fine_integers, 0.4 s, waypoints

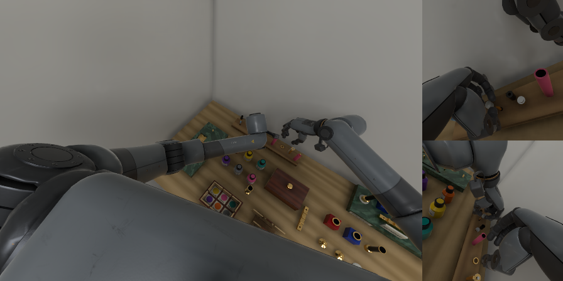R 564 -172 128, 1 0 -100, 57 82 0, 26, tips 17 25 123, 25 68 125, 6 68 124, -13 40 67. L 615 -37 36, 0 -1 -100, -100 7 0, 2, tips 17 -33 108, 25 -60 109, 6 -44 75, -13 -40 67. Base. Head 20 60. Camera 113 23 729, 47 17 -87, 34 -94 0
56426,-17243,12756,9349,29911,-17,2639,1675,2532,12339,2545,6817,12466,560,6825,12439,-1312,4034,6655,61459,-3712,3612,21429,-22908,69,246,1740,-3288,10766,2513,-5996,10868,560,-4372,7491,-1309,-4014,6678,0,0,0,3489,10478

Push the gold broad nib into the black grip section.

56431,-17278,12736,9540,29832,82,2684,1686,2539,12341,2575,6809,12469,560,6798,12501,-1331,4032,6666,61506,-3755,1826,21422,-22922,82,328,1666,-3295,10735,2489,-6010,10875,560,-4372,7573,-1313,-4020,6626,0,0,-8,3469,10461
